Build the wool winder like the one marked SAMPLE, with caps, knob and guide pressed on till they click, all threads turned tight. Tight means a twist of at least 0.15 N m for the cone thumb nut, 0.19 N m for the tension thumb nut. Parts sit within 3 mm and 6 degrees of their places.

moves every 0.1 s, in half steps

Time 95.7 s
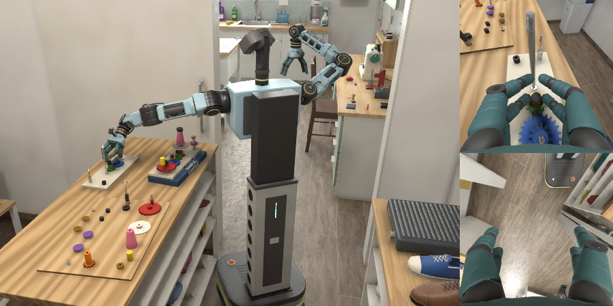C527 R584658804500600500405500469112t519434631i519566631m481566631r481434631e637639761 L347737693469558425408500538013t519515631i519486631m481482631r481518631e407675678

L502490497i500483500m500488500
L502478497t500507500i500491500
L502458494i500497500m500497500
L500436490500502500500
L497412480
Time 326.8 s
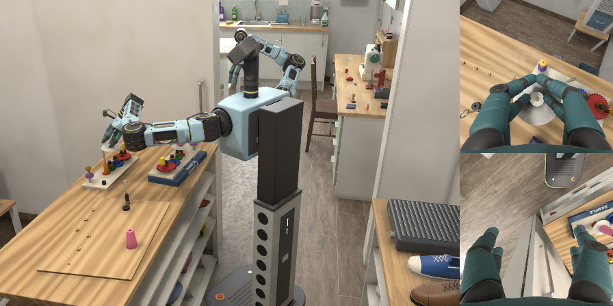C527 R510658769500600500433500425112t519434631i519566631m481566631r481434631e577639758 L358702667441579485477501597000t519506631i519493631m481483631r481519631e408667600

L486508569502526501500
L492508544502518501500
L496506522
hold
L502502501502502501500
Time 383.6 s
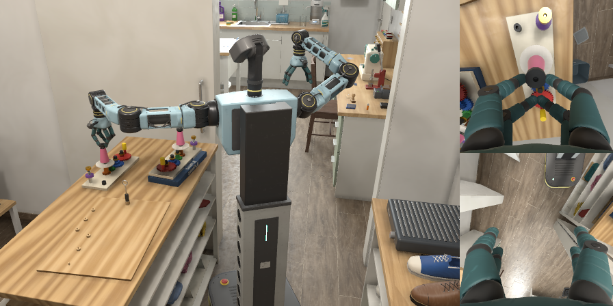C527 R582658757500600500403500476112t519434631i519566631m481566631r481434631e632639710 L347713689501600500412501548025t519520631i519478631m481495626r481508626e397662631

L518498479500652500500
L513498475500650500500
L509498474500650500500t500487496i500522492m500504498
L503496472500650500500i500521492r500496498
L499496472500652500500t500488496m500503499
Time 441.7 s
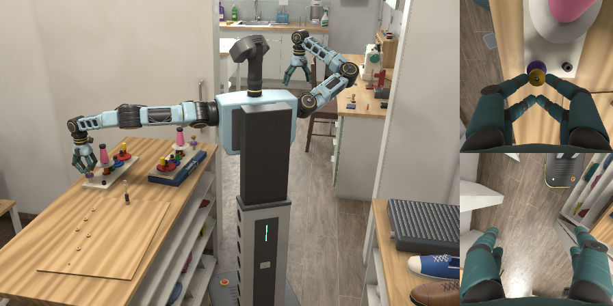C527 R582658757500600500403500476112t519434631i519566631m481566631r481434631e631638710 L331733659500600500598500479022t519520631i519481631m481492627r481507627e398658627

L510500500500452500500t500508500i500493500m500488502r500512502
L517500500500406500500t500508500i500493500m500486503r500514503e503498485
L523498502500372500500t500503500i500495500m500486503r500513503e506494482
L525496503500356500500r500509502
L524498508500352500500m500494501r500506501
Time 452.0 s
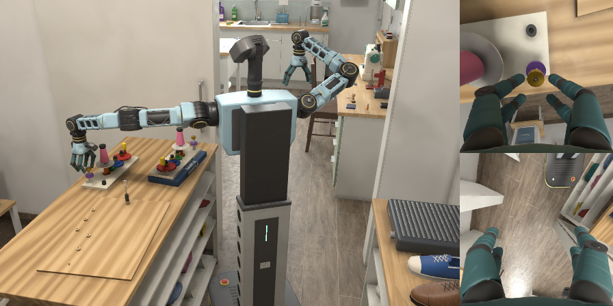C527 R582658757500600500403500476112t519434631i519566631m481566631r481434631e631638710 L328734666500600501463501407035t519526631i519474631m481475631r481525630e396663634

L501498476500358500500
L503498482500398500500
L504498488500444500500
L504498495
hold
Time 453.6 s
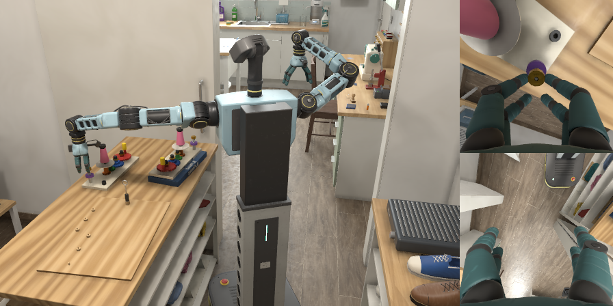C527 R582658757500600500403500476112t519434631i519566631m481566631r481434631e631638710 L327734663500600500526500403020t519518631i519482631m481487630r481513629e396661633

L501498513500586500500t500485493i500523489m500518491r500481491
L504498518500618500500t500484493i500524489m500514493r500486493
L506498519500630500500t500485494m500510495r500490495
L511496518500634500500r500491496
L515496516500636500500
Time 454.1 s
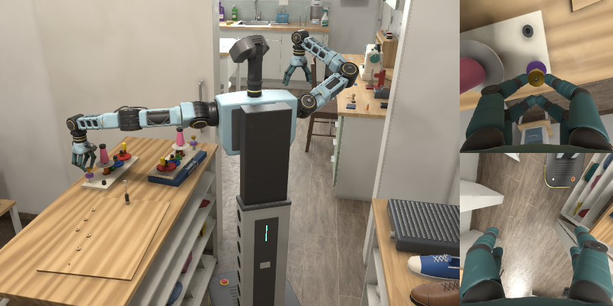C527 R582658757500600500403500476112t519434631i519566631m481566631r481434631e631638710 L328734667500600500445500416018t519517630i519483631m481494626r481506626e396663634

L518496513500636500500
L520496510502636501500
L522496504502636501500
L524496501500636500500
L522498497500636500500
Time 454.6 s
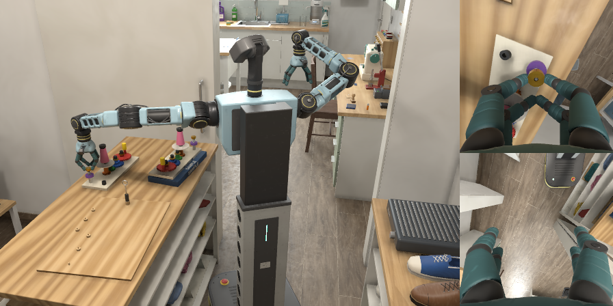C527 R582658757500600500403500476112t519434631i519566631m481566631r481434631e631638710 L332734669500600500400500499018t519517630i519482631m481494626r481506627e396660632

L523496492500636500500
L521496488500636500500
L519496484500636500500
L514496481500636500500
L511496478500636500500e506490482
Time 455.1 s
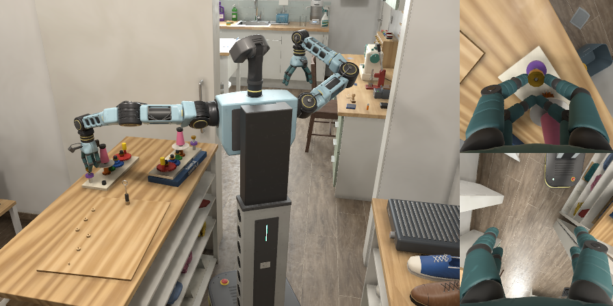C527 R582658757500600500403500476112t519434631i519566631m481566631r481434631e631638710 L336734667501600500444501583018t519517630i519482631m481494626r481506627e397655629

L508496476502636501500
L505496476502630501500
L501496481502594501500
hold
hold
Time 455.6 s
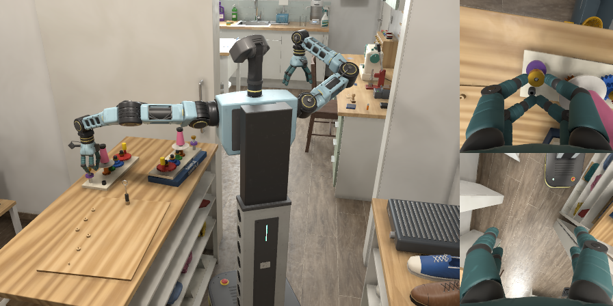C527 R582658757500600500403500476112t519434631i519566631m481566631r481434631e631638710 L337734664501600500510500599019t519517630i519482631m481494626r481506627e398654626

hold
hold
L500496497499500502500
hold
hold
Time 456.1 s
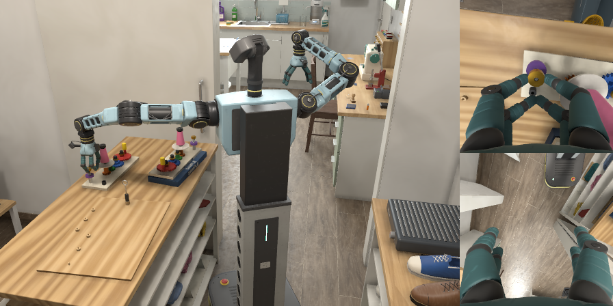C527 R582658757500600500403500476112t519434631i519566631m481566631r481434631e631638710 L337734664501600500512500599019t519517630i519482631m481494626r481506627e398654626

hold
L498498499t500476489i500536479m500521487r500479487
L498498499502498501500t500467480i500547462m500533473r500467472
Lt500466480i500548461m500534472r500466471
L497498498500502500500i500548460m500533471
L496496495500522500500
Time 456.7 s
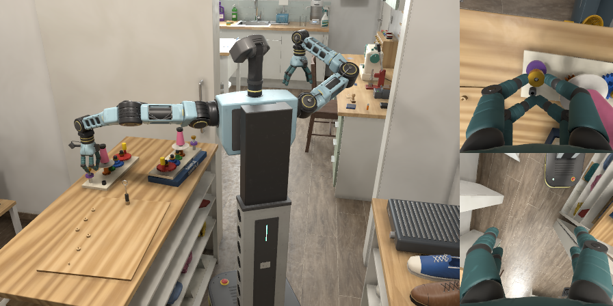C527 R582658757500600500403500476112t519434631i519566631m481566631r481434631e631638710 L337734664501600500512500599017t519517630i519483631m481495626r481505626e398654626

L496496492500546500500
L496498489502562501500
L494498488502568501500
L492498487502570501500
L491496488502572501500
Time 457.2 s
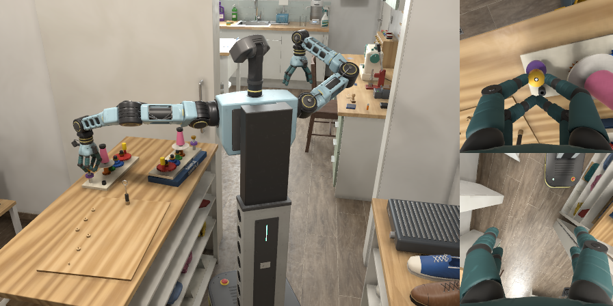C527 R582658757500600500403500476112t519434631i519566631m481566631r481434631e631638710 L336734662501600500550500587017t519517630i519483631m481495626r481505626e398654625

L490496490500572500500
L490496490500572500500
L489498492502572501500
L488498493502570501500
L491496496502550501500
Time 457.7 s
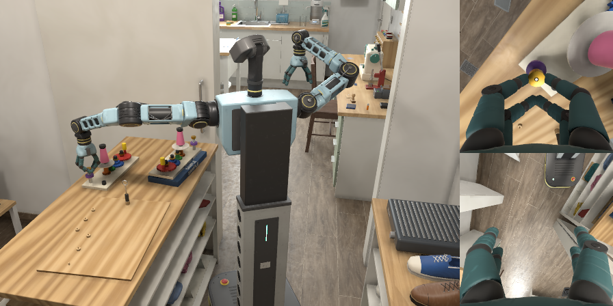C527 R582658757500600500403500476112t519434631i519566631m481566631r481434631e631638710 L335734660501600499586500551017t520517630i519483631m481495626r481505626e398655626

hold
hold
hold
hold
L497496500500502500500t498473486i501540473m500527480r500473480
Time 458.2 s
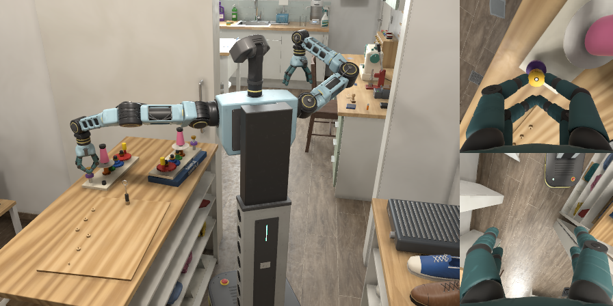C527 R582658757500600500403500476112t519434631i519566631m481566631r481434631e631638710 L334734660501600499591500541017t520517630i519483631m481495626r481505626e398655626

Lt499490497i500516494m500510495r500490495
Lt500501500i500499500m500499500r500501500
L500496500502500501500t500503500i500497500m500497500r500503500
L500492500t500504500i500495500m500495500r500505500
L501484496t499509500i500491500m500486503r500515503
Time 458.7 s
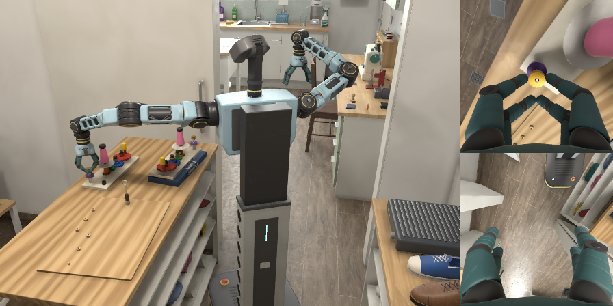C527 R582658757500600500403500476112t519434631i519566631m481566631r481434631e631638710 L334733660500600500592500540026t520522631i519479631m481491627r481509627e398655626

L505472484502496501500t499509500m500484503r500516503
L508464469502488501500t499504500i500495500m500485503r500515503
L510460443505472504500m500490502e520466455
L511458418508452506500r500506501
L511462394511428508500m500497501
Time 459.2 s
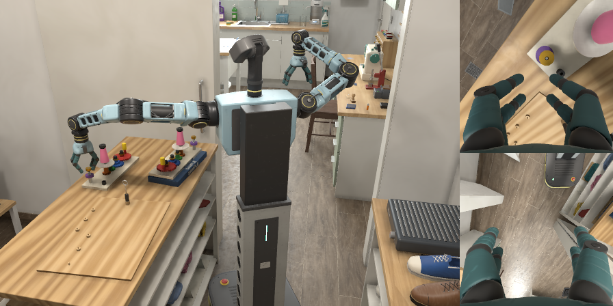C527 R582658757500600500403500476112t519434631i519566631m481566631r481434631e631638710 L335726650497600502583501556038t519527631i519473631m481474631r481525630e402649619

L515468379513408509500
L523478375512396514500
L533486378511390516500
L548494388509386519500m500499500
L560500398505386521500
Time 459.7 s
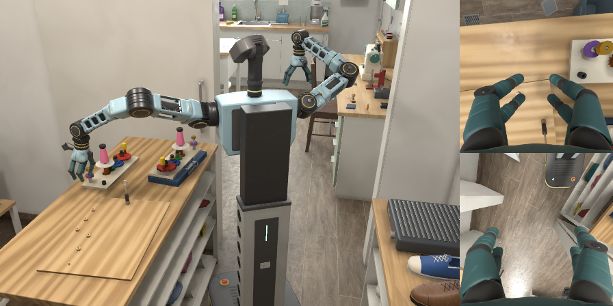C527 R582658757500600500403500476112t519434631i519566631m481566631r481434631e631638710 L340723625483598503521501598038t519527631i519473631m481473631r481527631e414635606

L573502412502386521500
L585504426499386522500
L597506440495386521500
L607510452491386518500
L615518468488390516500
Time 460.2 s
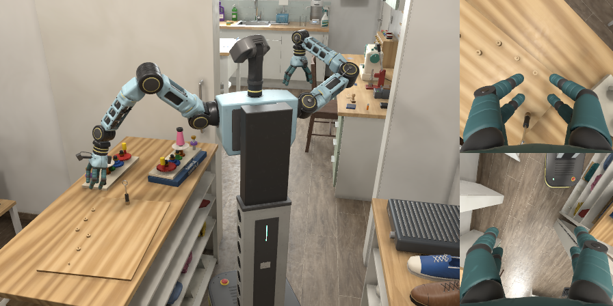C527 R582658757500600500403500476112t519434631i519566631m481566631r481434631e631638710 L359724611473595481442500582038t519527631i519473631m481473631r481527631e422615617

L618526478488394513500
L613532489487404511500
L599532494488418506500
L575526496490440503500
L552518496493460502500
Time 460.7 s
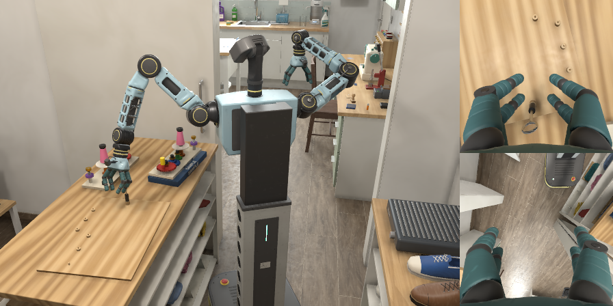C527 R582658757500600500403500476112t519434631i519566631m481566631r481434631e631638710 L379730609485591460406500535038t519527631i519473631m481473631r481527631e417612650

L530510497
hold
hold
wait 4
L500500497
L498502499
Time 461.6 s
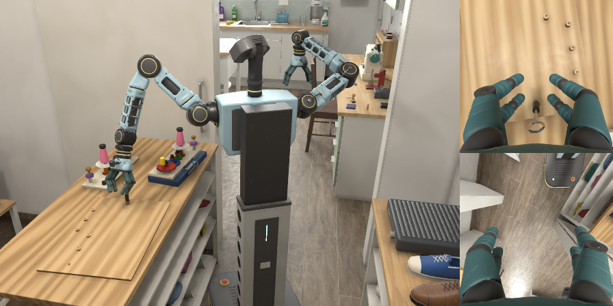C527 R582658757500600500403500476112t519434631i519566631m481566631r481434631e631638710 L382731609487590458404500529038t519527631i519473631m481473631r481527631e416613654

hold
hold
hold
hold
L504502505500498500500
L508506516
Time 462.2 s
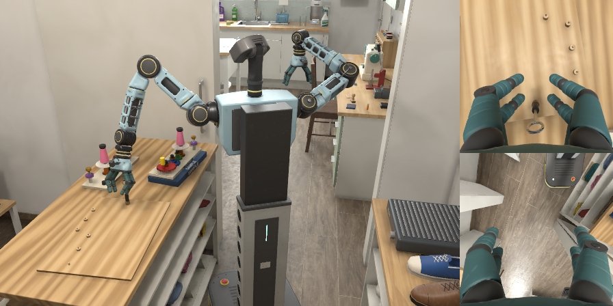C527 R582658757500600500403500476112t519434631i519566631m481566631r481434631e631638710 L382731609487590458404500529038t519527631i519473631m481473631r481527631e416614654

L512516531
L514526542
L513538537
L509546524
L506542512
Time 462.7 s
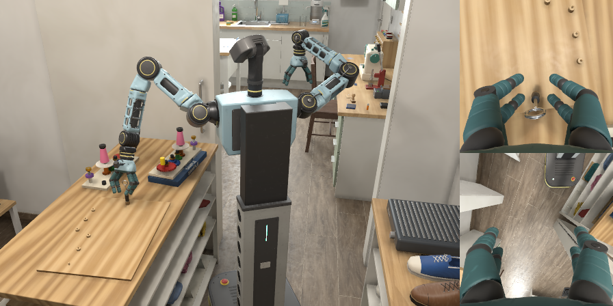C527 R582658757500600500403500476112t519434631i519566631m481566631r481434631e631638710 L384737616487590458404500529038t519527631i519473631m481473631r481527631e413619664

L503530502
L503516500
L502508497500500500500
L501502498
hold
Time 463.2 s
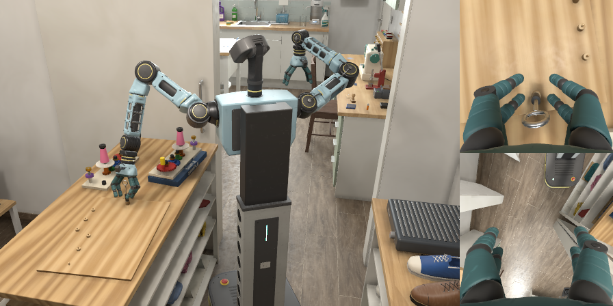C527 R582658757500600500403500476112t519434631i519566631m481566631r481434631e631638710 L384741617488590458404500529038t519527631i519473631m481473631r481527631e411623666

hold
Lt500496500i500505500m500505500r500496500
L501500498500498500500
Lt500496500i500505500
L501500498500500500500t500496500i500505500m500505500r500496500
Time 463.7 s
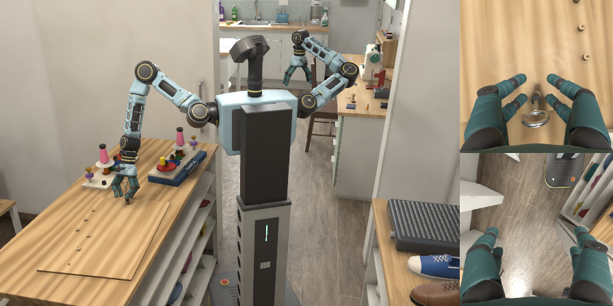C527 R582658757500600500403500476112t519434631i519566631m481566631r481434631e631638710 L384741617488590458404500528029t519523631i519478631m481477631r481523631e411623666

Lt500496500i500505500m500504500r500496500
L501498498500500500500t500496500i500505500m500504500
Lt500496500i500505500m500504500r500496500
Lt500496500i500505500m500504500r500496500
Lt500496500i500505500m500504500
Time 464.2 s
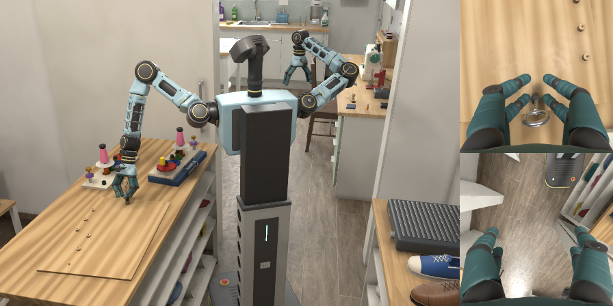C527 R582658757500600500403500476112t519434631i519566631m481566631r481434631e631638710 L384741617488590458404500528016t519517631i519485631m481483631r481518631e411623666

Lt500496500i500505500m500504500r500496500
Lt500496500i500505500m500504500r500496500
Lt500496500i500505500m500504500
Lt500496500i500505500m500499500r500501500
Lt500496500i500505500m500499500r500501500
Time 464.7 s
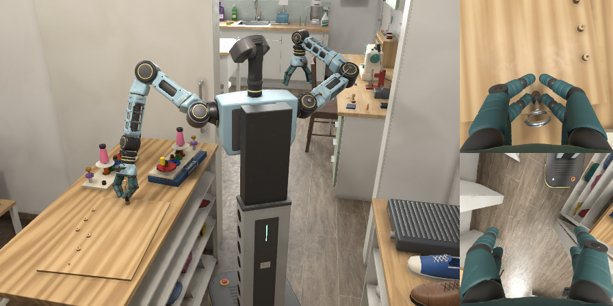C527 R582658757500600500403500476112t519434631i519566631m481566631r481434631e631638710 L384741617488590458404500528003t519511631i519491631m481485631r481516631e411623666

Lt500496500i500505500
Lt500496500
L500490497t500496500
L500480497m500501500
L501464498t500497498i500507497m500507498r500494498e523460469
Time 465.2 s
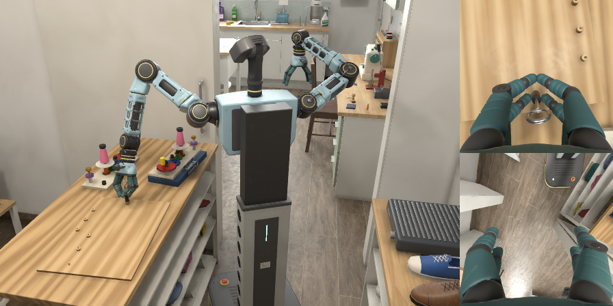C527 R582658757500600500403500476112t519434631i519566631m481566631r481434631e631638710 L384739617488590458404500528000t519507631i519494632m481485631r481516631e412622665

L503452500501502498500t500497500i500502499m500505500r500496500e530444440
L503452500m500505500r500496500e533440415
L501460496500500500500m500503501r500497501e527450406
Lm500504500r500497500e518472429
L500490497m500505500r500496500
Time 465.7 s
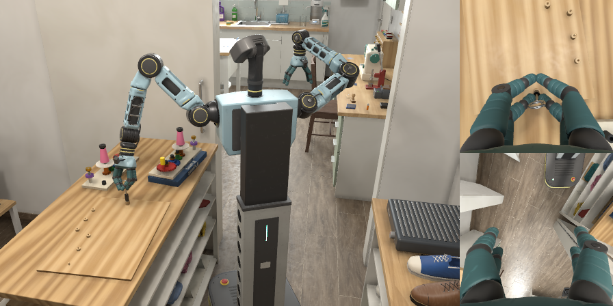C527 R582658757500600500403500476112t519434631i519566631m481566631r481434631e631638710 L384731617488590458404500528000t519506632i519493632m481491631r481511631e418611651

Lm500505500r500495500
Lt500496498i500505498m500503498r500498499
Lt500495498i500507497m500505497r500496498
hold
hold
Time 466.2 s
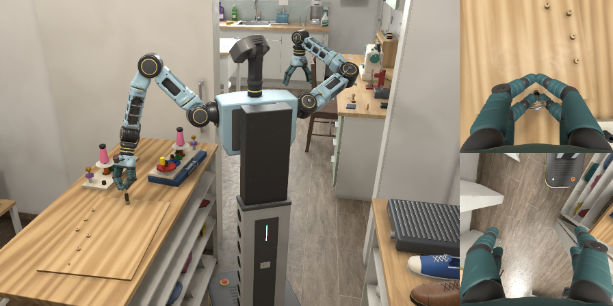C527 R582658757500600500403500476112t519434631i519566631m481566631r481434631e631638710 L384731617488590458404500528000t519505631i519493632m481493631r481510631e418611649

L500498497
hold
hold
Lt500497498i500506497
L501500498500502500500t500502499i500501498m500499499r500500499
Lt500513500i500489499m500489500r500509500
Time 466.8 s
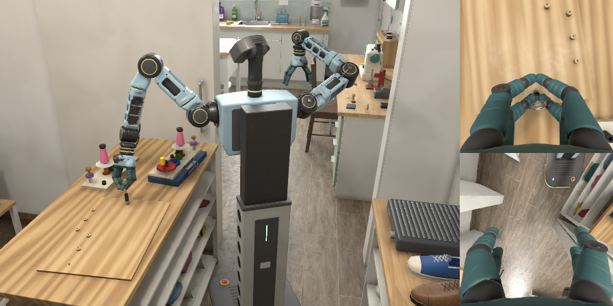C527 R582658757500600500403500476112t519434631i519566631m481566631r481434631e631638710 L384731617488590458404501528000t519506631i519493632m481493631r481511631e418611649

L501500498500500500500t500521500i500480499m500482500r500515500
Lt500519500i500480500m500482500r500515500
L501500498500500500500m500488500r500511500
Li500494500
hold
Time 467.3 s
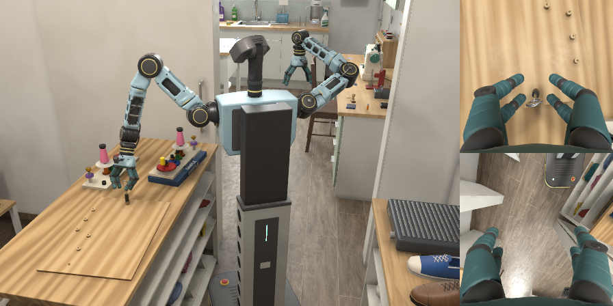C527 R582658757500600500403500476112t519434631i519566631m481566631r481434631e631638710 L384731617488590458404501529038t519527631i519473631m481474631r481526631e418611649

L501504498
L501512498
L501524498
L501536498
L501540498
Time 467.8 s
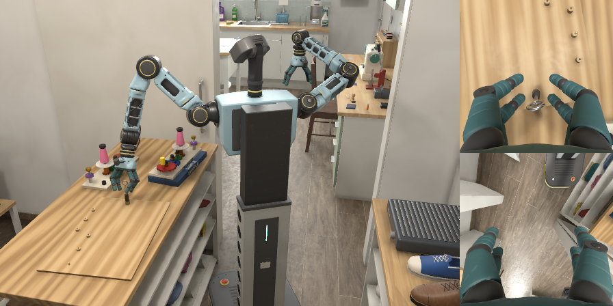C527 R582658757500600500403500476112t519434631i519566631m481566631r481434631e631638710 L384735617488590458404501529038t519527631i519473631m481474631r481527631e415614652

L501540498
L500532497
L502522497
L502512497
hold
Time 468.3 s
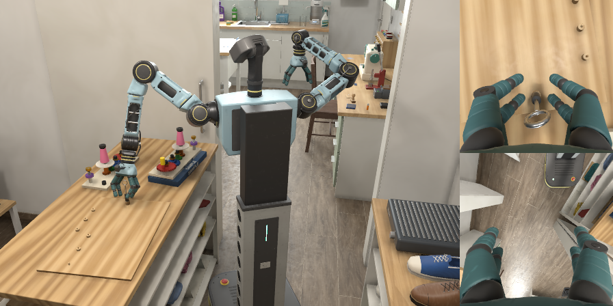C527 R582658757500600500403500476112t519434631i519566631m481566631r481434631e631638710 L384741617488590458404501529038t519527631i519473631m481473631r481527631e411620657

hold
hold
hold
hold
hold
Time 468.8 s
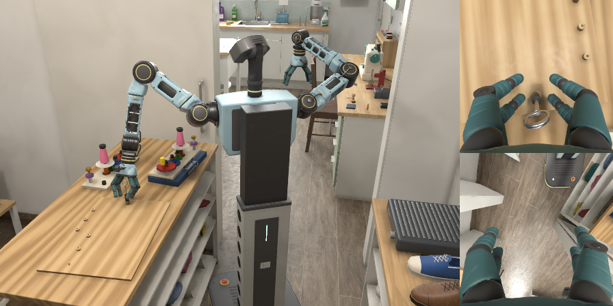C527 R582658757500600500403500476112t519434631i519566631m481566631r481434631e631638710 L384741617488590458404501529038t519527631i519473631m481473631r481527631e411620658

hold
L500498500502498501500t500495500i500505500m500504500r500496500
hold
Lt500495500i500505500m500504500r500496500
L501500498500500500500t500495500i500505500m500504500r500496500
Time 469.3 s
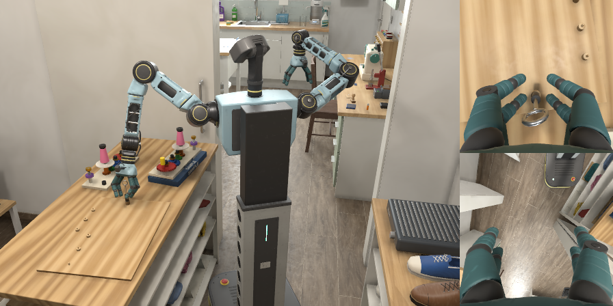C527 R582658757500600500403500476112t519434631i519566631m481566631r481434631e631638710 L384741617488590458404500528030t519523631i519477631m481477631r481524631e411620657

Lt500495500i500505500m500504500r500496500
Lt500495500i500505500m500504500r500496500
Lt500495500i500505500m500504500r500496500
Lt500495500i500505500m500504500r500496500
Lt500495500i500505500m500504500r500496500
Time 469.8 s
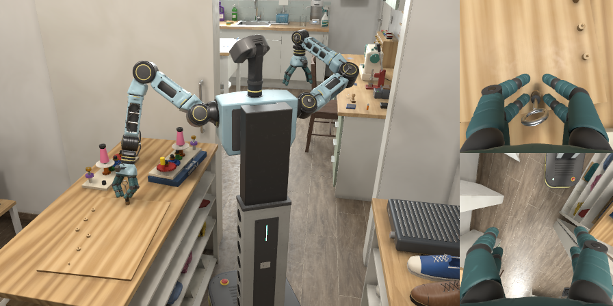C527 R582658757500600500403500476112t519434631i519566631m481566631r481434631e631638710 L384741617488590458404500528016t519516631i519484631m481482631r481519631e411620657

Lt500495500i500505500m500504500r500496500
Lt500495500i500505500m500504500r500496500
Lt500495500i500505500m500504500r500496500
Lt500495500i500505500m500499500r500498500
Lt500495500i500505500m500499500r500501500
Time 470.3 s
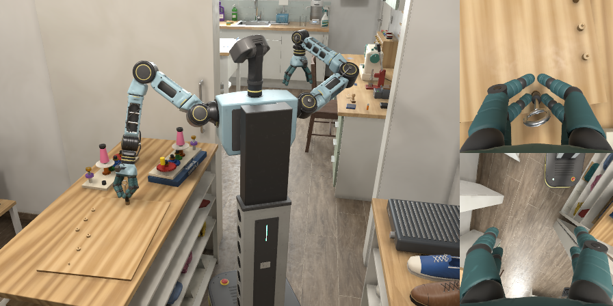C527 R582658757500600500403500476112t519434631i519566631m481566631r481434631e631638710 L384741617488590458404500528001t519508631i519490631m481485631r481515631e411620657

Lt500496500i500505500
Lt500499499i500502499m500503499r500497499
Lt500495497i500508496m500510497r500489497
Lt500497498i500505497m500507498r500492498
hold
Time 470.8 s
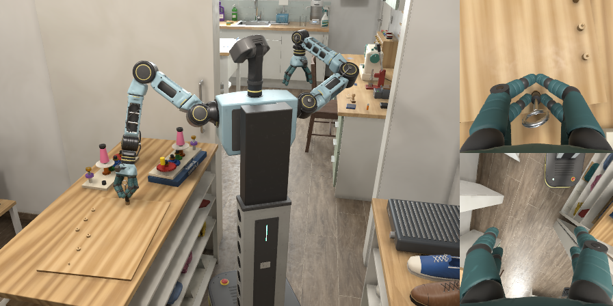C527 R582658757500600500403500476112t519434631i519566631m481566631r481434631e631638710 L384741617488590458404500528000t519506630i519493631m481486631r481514631e411620657

hold
hold
L501496498
L501490498
L500480497
L500470497
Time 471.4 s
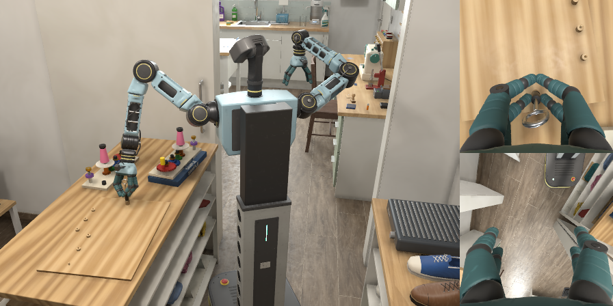C527 R582658757500600500403500476112t519434631i519566631m481566631r481434631e631638710 L384740617488590458404500528000t519506630i519493631m481486631r481514631e412619656

L502462497
L504458498
L502462497t500498499i500504498
L501470498
L501482498
